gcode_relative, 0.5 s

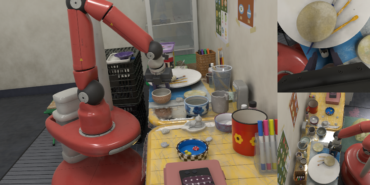R 231 280 524, -16 28 -95, 86 50 0, 43. Camera 1093 -564 1010, -72 59 -37, 66 74 -12

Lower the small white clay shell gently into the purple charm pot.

G91 G1 X0.3 Y0.0 Z-0.4 A-0.1 B0.1 C0.0 S35.5
